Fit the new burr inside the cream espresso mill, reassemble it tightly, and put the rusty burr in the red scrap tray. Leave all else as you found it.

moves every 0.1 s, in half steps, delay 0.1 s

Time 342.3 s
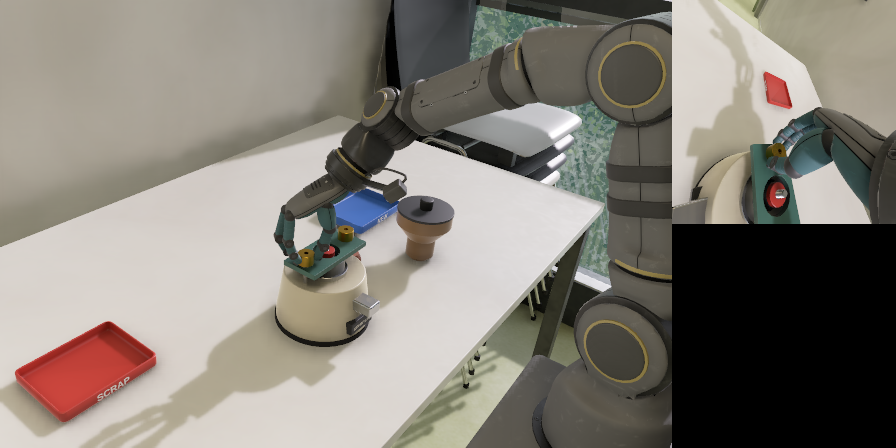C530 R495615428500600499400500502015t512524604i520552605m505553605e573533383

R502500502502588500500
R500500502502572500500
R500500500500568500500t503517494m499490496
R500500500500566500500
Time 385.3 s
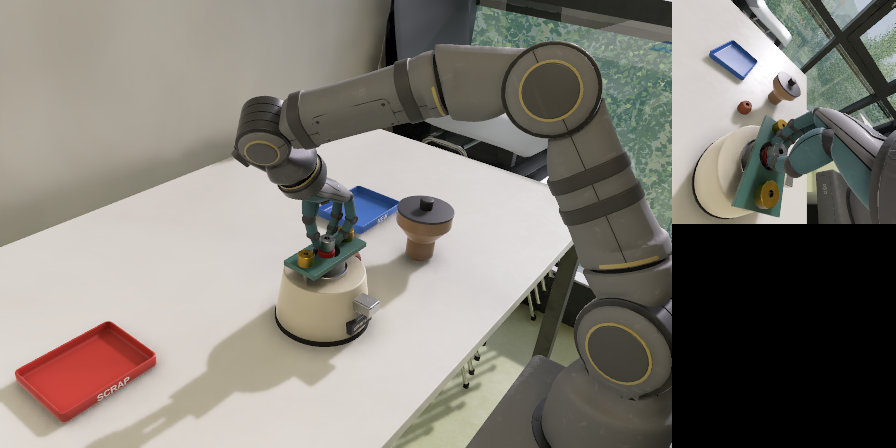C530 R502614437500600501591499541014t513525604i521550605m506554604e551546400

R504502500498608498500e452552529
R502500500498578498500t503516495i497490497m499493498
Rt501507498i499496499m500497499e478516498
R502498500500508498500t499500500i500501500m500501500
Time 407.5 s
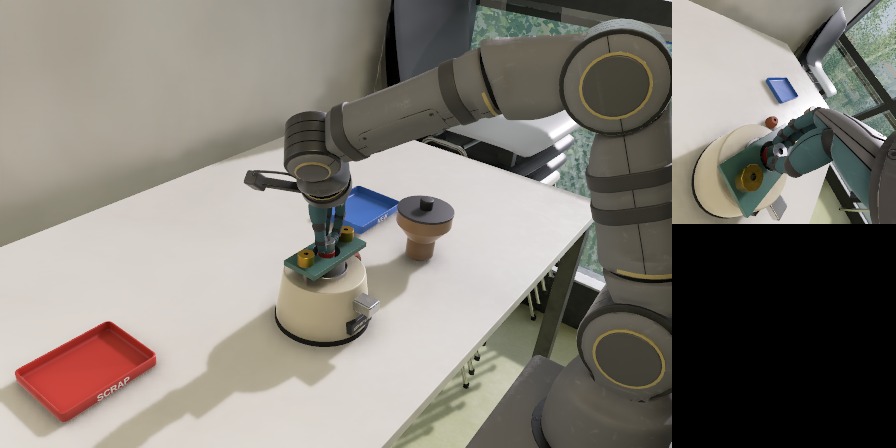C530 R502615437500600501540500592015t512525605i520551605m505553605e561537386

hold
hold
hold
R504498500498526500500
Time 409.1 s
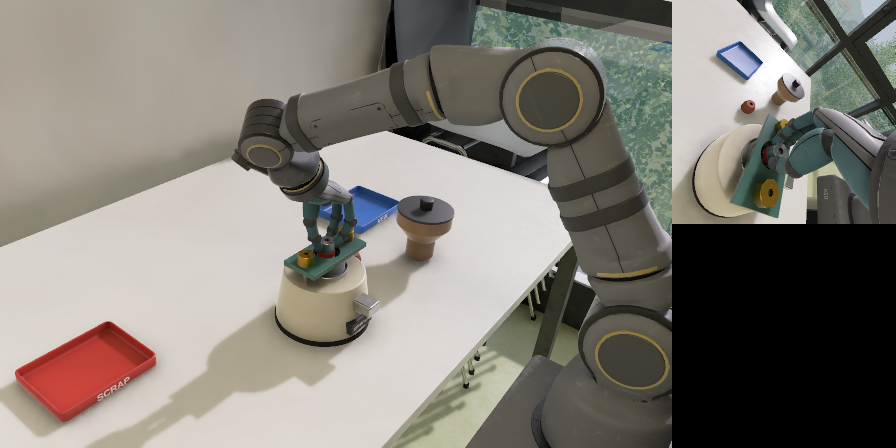C530 R502615437500600500578500563014t511525604i521551605m505553605e552542391

R502500500500562500500
R502500500500556500500
R504500500500540500500t511520493i497491497m500490496
R504498498498524500500
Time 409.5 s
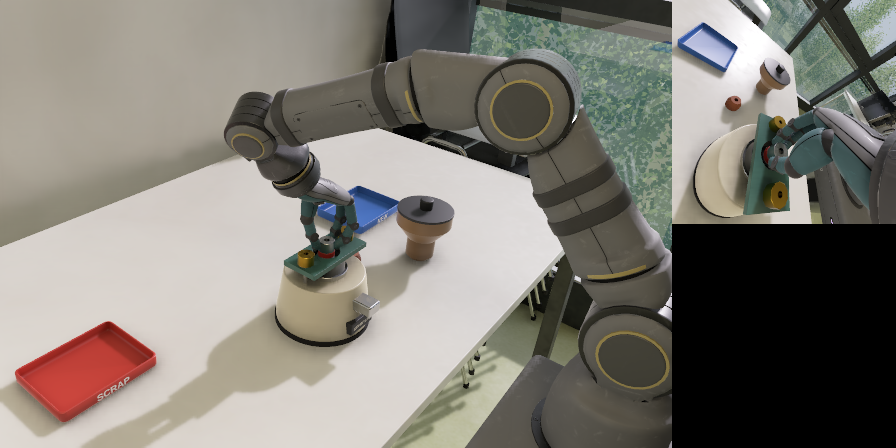C530 R502615437500600501594500534013t514525604i521550605m505554605e546547394

Rt503518494m500488495
R501498492498504500500t493513495m500490496
Rm500490496
Ri499495498
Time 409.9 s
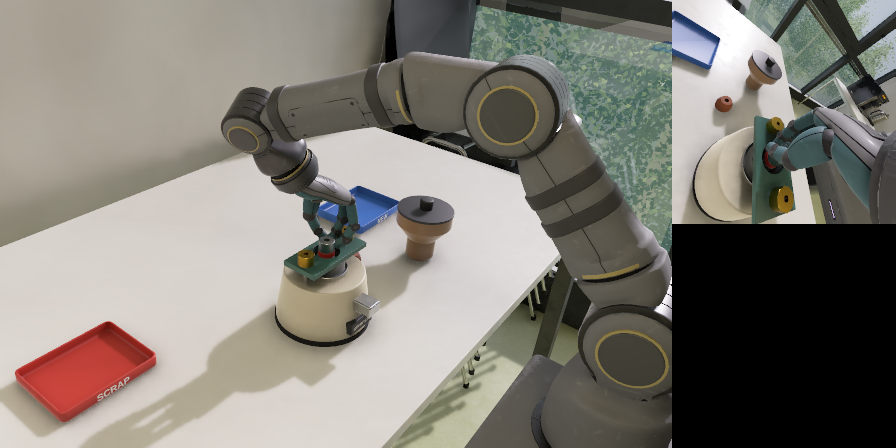C530 R503615438500600500596500527000t524536601i520546604m505552605e546548395

Rt492508497
Rt495508497
R501496492500492502500t494502500i499500500m500494498
R501494492500480502500t492490502i500508501m500502499
R499492492498444502500t491482503i501514501m500508500
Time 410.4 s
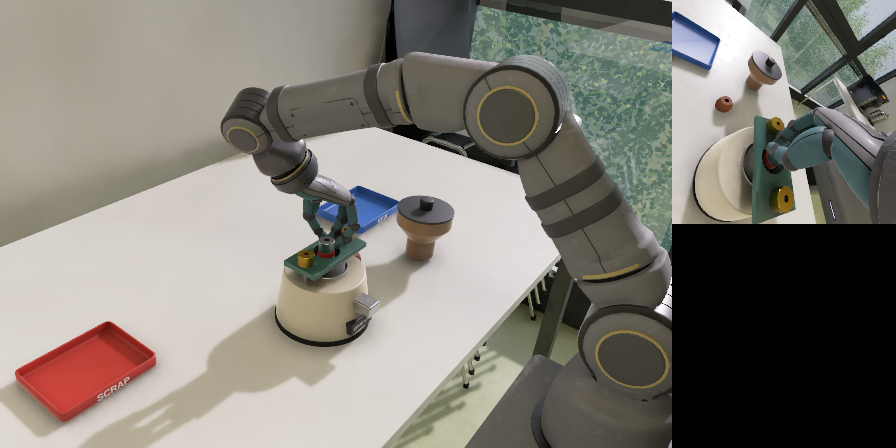C530 R503615438500600501596500528001t523536601i520547604m505552605e546548395

R499492492498408500500t490482503i501513501m500509500
R500494494498382500500t488484501i500509500m500508500
R500494496500374500500t492492500m500503500
R500496500500374500500t497498500i500501500
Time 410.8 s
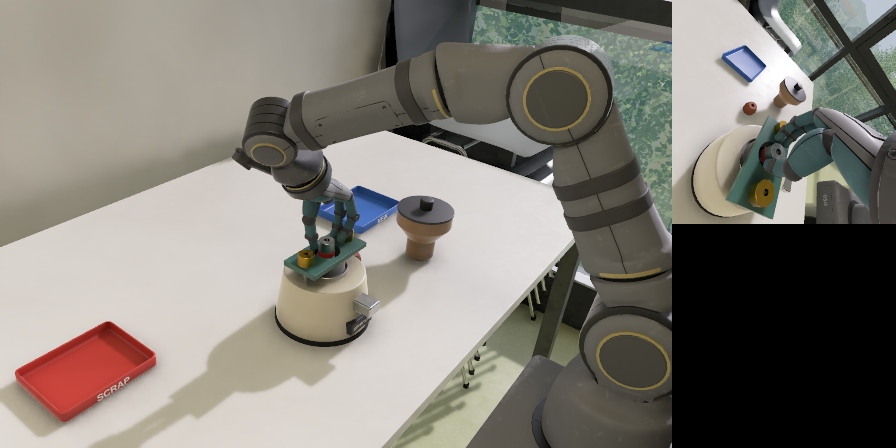C530 R502613437500600500560500580032t512516604i520561605m505561605e557539387

R500498498500374500500t501502500
R500500500500374500500
R500500498500376500500
R500500500500388502500
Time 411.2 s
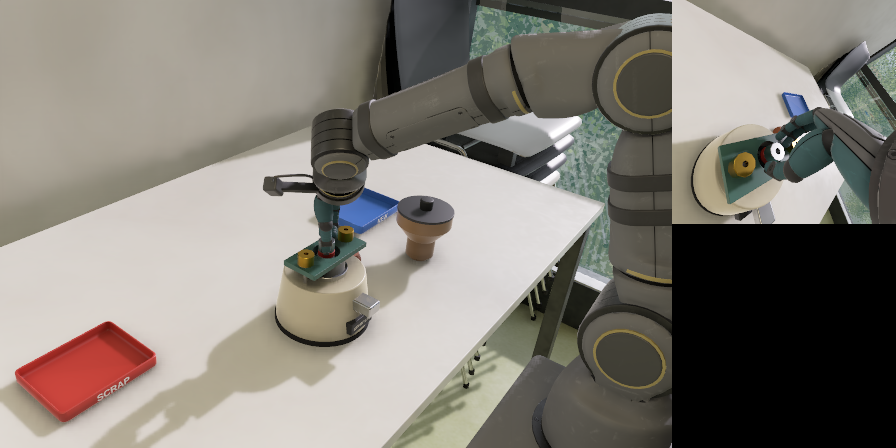C530 R502614436501600500487500599030t512518604i520561605m505561605e572533379

R500502500500402502500
R500502502500414502500t500502500i500497500m500498500
R498502504500434500500t500504500i500495500m500495500
R500502504502452500500
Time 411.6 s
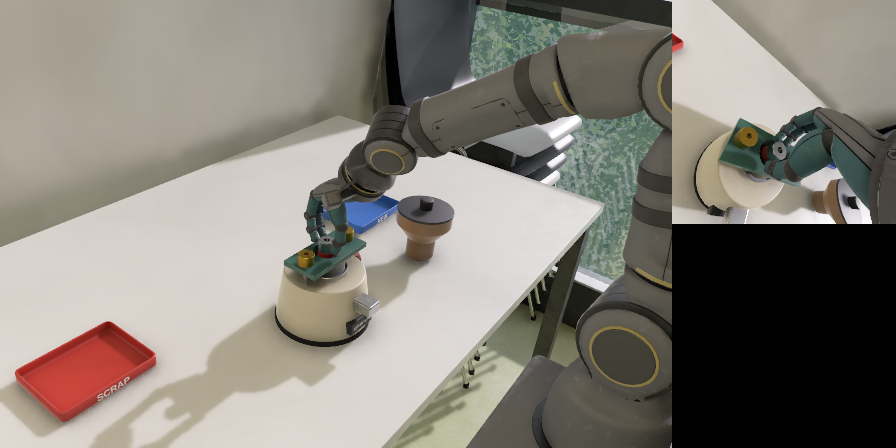C530 R502614436500600499437500578027t513519604i520559605m505559605e577532376

R500502504500474500500t500504500i500495500m500495500
R500502502500488500500t500503500i500495500m500495500
Rt500503500i500495500m500495500
Rt500503500i499500500m500501500
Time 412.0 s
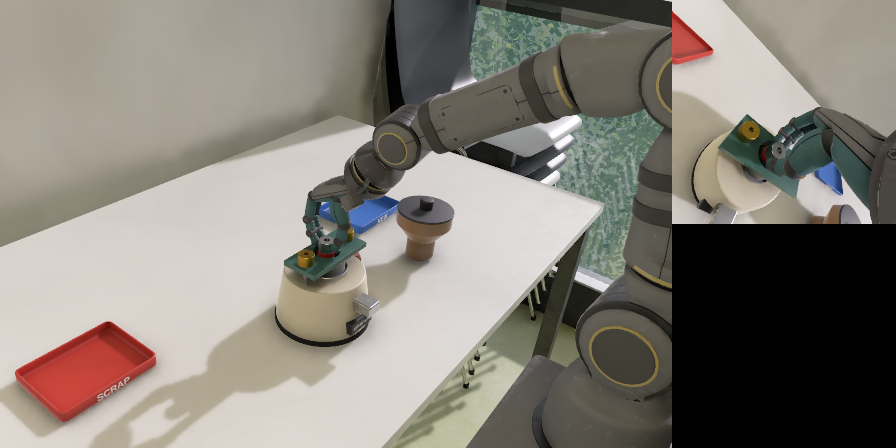C530 R502614437500600500429500570019t513522604i521554606m505555605e578532377

R500500500t500503499i499498499m500499499
R500500500500504500500t501510497i499495498m500495498
R500500500500524500500t502517495i499491497m500491497
R500500500500546500500t501511497i499493498m500493498
R500498500500558500500
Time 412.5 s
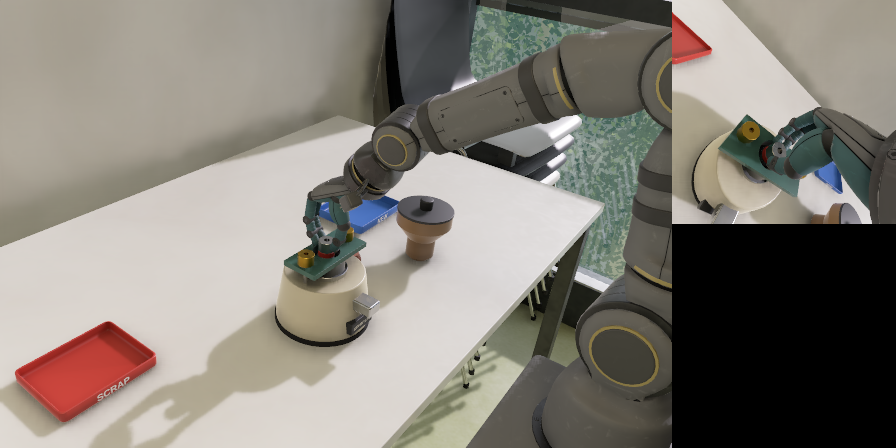C530 R502614436500600500434500575016t512525604i521553605m506554605e577532376

R500498502502554500500t502512497i498493498m499493497
R500498502502540500500t504513496m499492496
R500498502500524500500t506515495i498491497m499491496
R500498502500512502500t506513496i499492498m500494498
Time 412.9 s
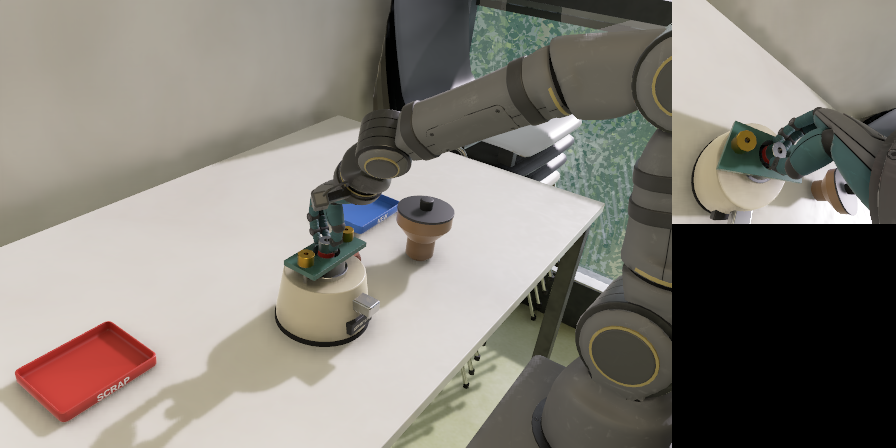C530 R502614437500600500459500591015t510525604i520553605m505553604e575532377

Rt506514496m500494498
R500498500500502500500t507516495i498491497
Rm500493497
hold
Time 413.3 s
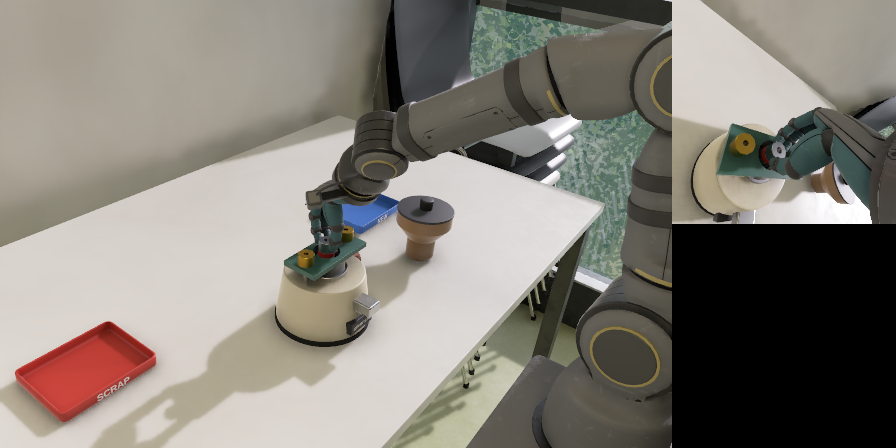C530 R502614437500600500462500592015t510525604i521553605m505553605e575532377

R498500500500504500500
R498500500500524500500
R498500500500546500500
R500500500500558500500t509516495
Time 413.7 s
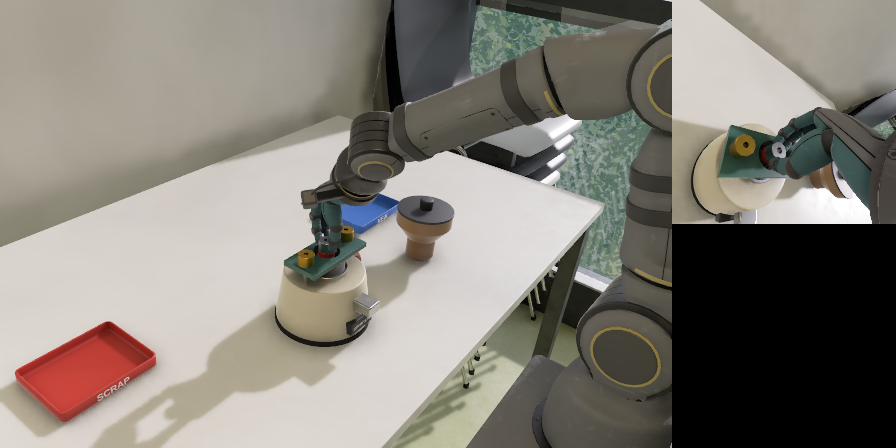C530 R502614437500600500469500595014t509525604i520553605m505553605e575532378

R500498500500556500500
R500498500500542500500
R498498500500526500500t512516495
hold
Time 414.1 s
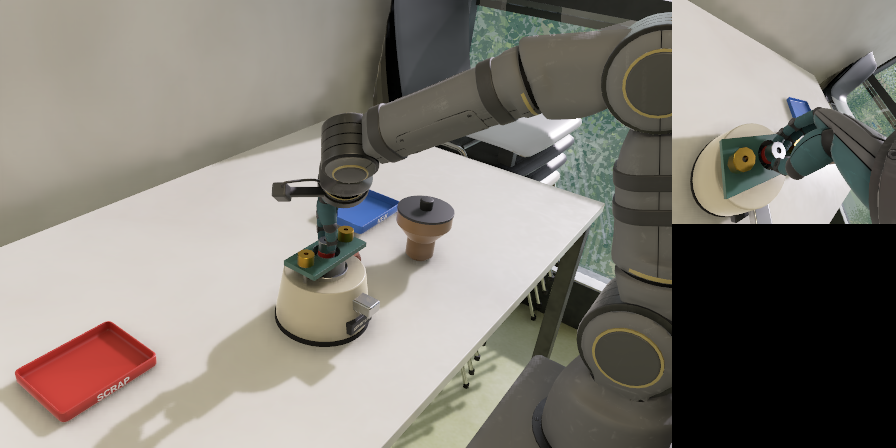C530 R503614437500600500500500600014t507526603i521552605m505553604e570533380

Rt514516495
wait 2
Rt509509498i499495499m500496499
Rt501501500i500499500m500499500
Rt500499500i500501500m500501500
Rt500498500i500501500m500502500
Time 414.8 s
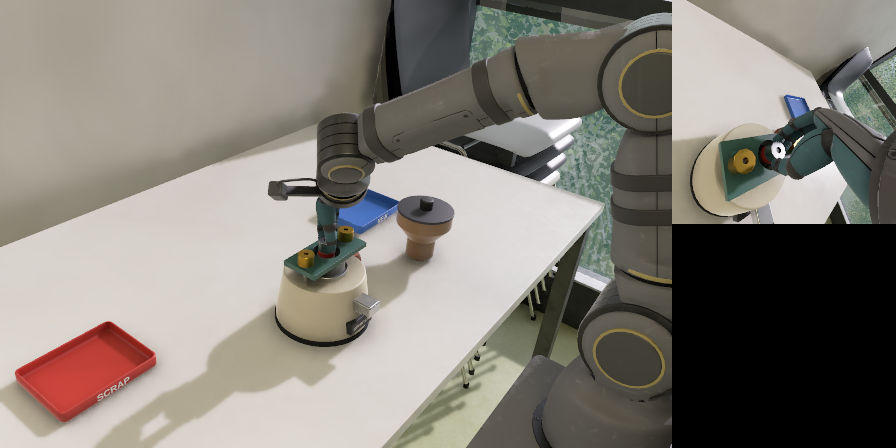C530 R503614437500600500501500600016t506525604i521554605m505554605e569534381

Rt501498500i500502500m500502500
Rt501497500i500503500m500502500
Rt503494501i499506500m500505500
Rt505495501m500506500
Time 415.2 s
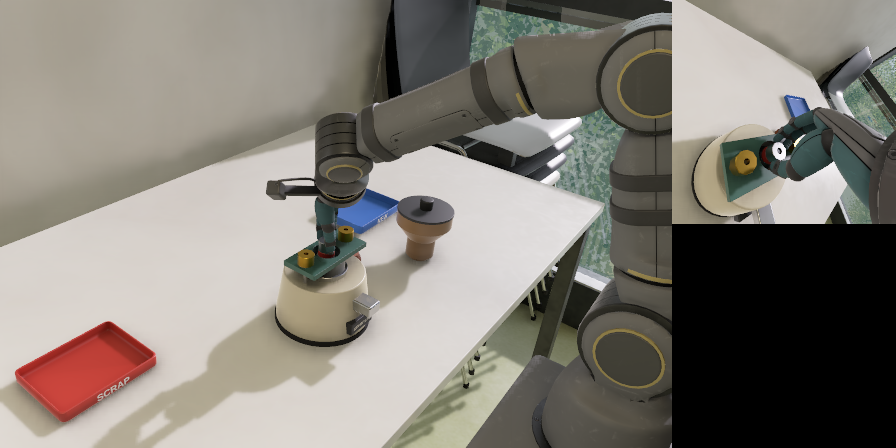C530 R502614436500600500502500600021t507522604i521556605m505556605e569534381

Rm500504500
Rt504499500
hold
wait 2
R500482502
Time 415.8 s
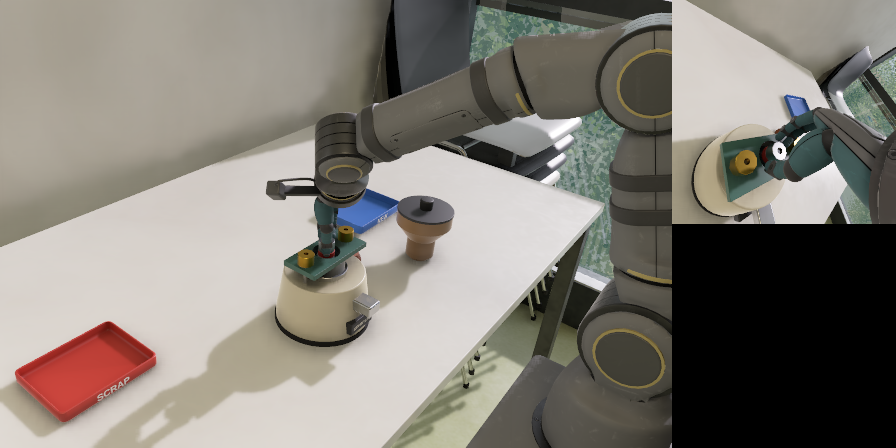C530 R502614436500600500502500600030t512518604i520561605m505561605e569534381

R502466506
R512454529500494506500
R524456558499488512500t500497500i500503500m500502500
R536468589499480518500t500491500i500508500m500508500
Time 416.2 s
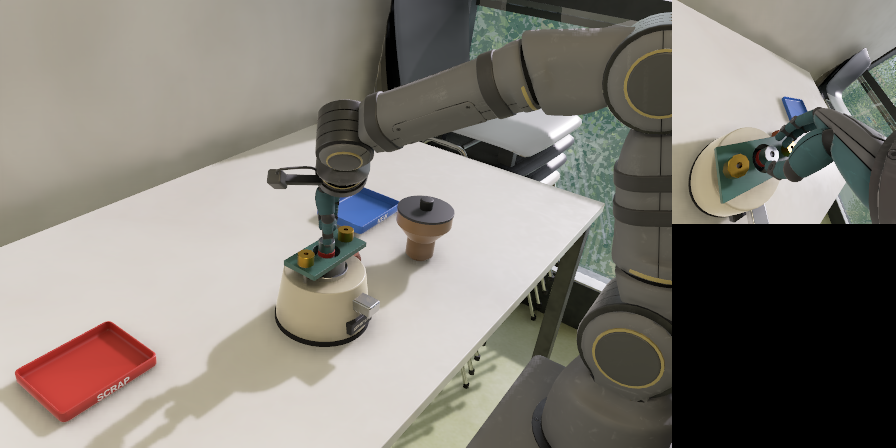C530 R503609439498600500500500600030t512518604i520561605m505561605e573533379

R544482607498478522500t500486500i500514500m500513500
R550494616498474524500t500483500i500517500m500517500
R556498618496474528500t500486500i500514500m500514500
R562500611496474530500
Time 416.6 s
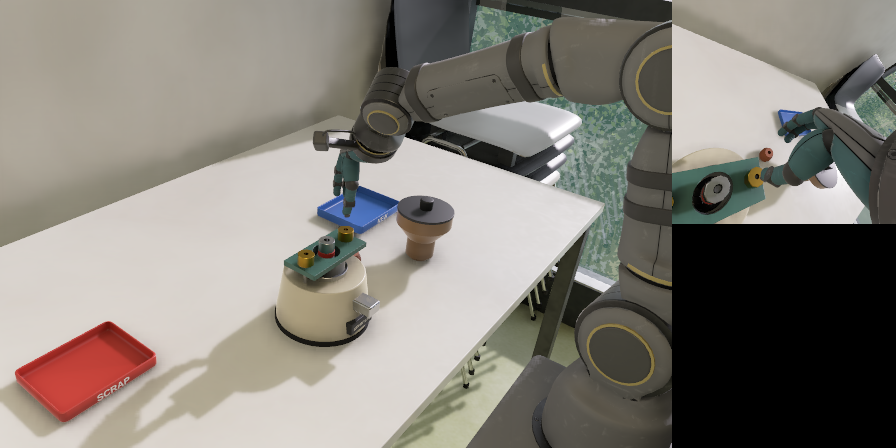C530 R510606457485599497486501599059t512504604i520576606m506575605e575533381

R567500601496476534500
R576502590493476538500e522508558
R584502584489476543500e535514573
R596500581484474553500
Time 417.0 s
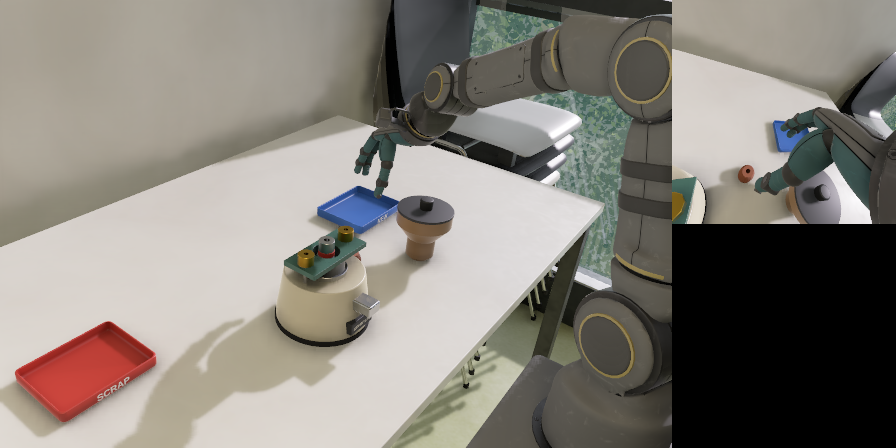C530 R522606474467594489471501596071t512497604i520581606m506581605e578534390

R609498576482474561500
R617498569477474567500
R622502559473476566500
R621516553469476564500
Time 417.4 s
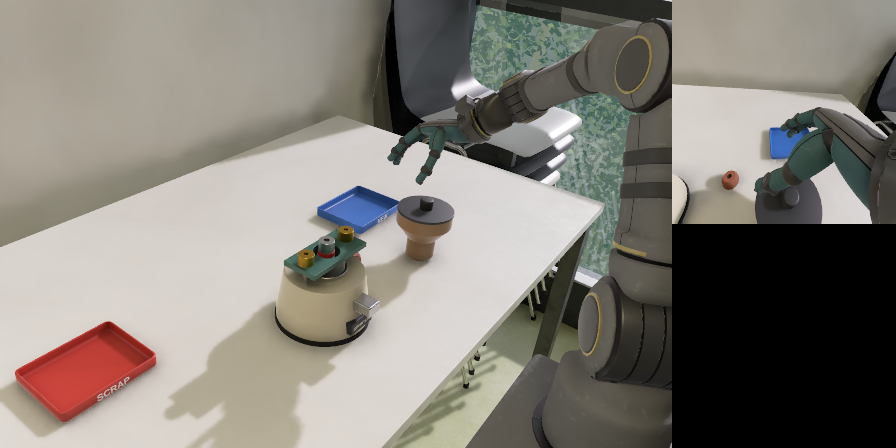C530 R540605487440574470456500590071t512497604i520581606m506581605e589543409

R609540546468476558500
R586570534470480548500
R551602520480486533500
R518620505487492519500
